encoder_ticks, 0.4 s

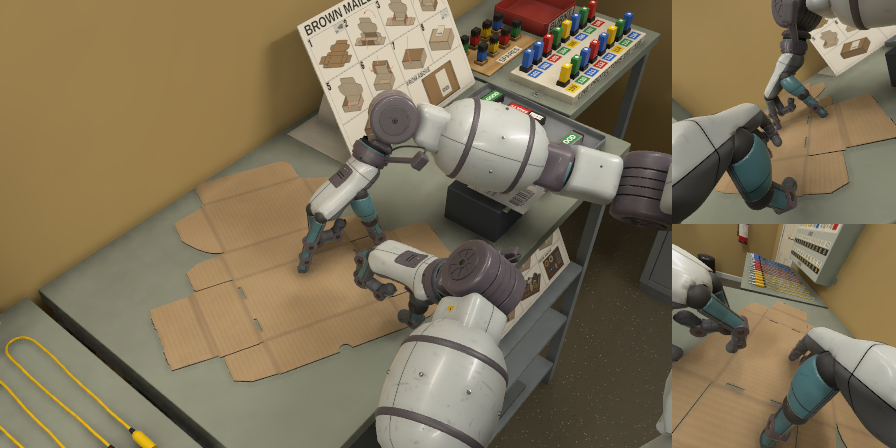R joints 65 26 -38 86 70 -78 -24, 744 -56 17, -18 9 -98, 47 88 -1, 86, tips 22 -14 152, 20 131 152, 8 54 93. L joints 55 29 -60 126 -5 -90 64, 614 -2 37, 27 0 -96, -96 1 -27, 38, tips 22 -18 143, 22 -98 145, 8 -54 93. Torso joints 468. Base. Camera 141 670 952, 48 -56 -68, -76 -65 0
2789,2343,1618,3030,2841,1165,1772,86,22,-14,152,20,131,152,8,54,93,2675,2382,1365,3478,1986,1027,2772,38,22,-18,143,22,-98,145,8,-54,93,468,0,0,2048

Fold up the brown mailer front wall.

2822,2322,1598,2966,2889,1119,1656,85,21,-14,152,22,130,153,8,54,93,2677,2382,1367,3477,1989,1028,2771,39,22,-17,144,22,-99,145,8,-54,93,467,0,0,2048
